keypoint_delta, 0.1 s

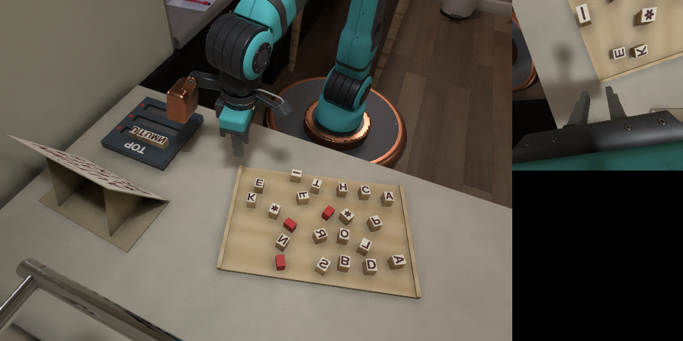R -23 507 463, -1 100 0, -27 0 -96, 30. Camera 1363, 1 79 61, 100 -2 0

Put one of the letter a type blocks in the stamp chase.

R577501476500499499505499498
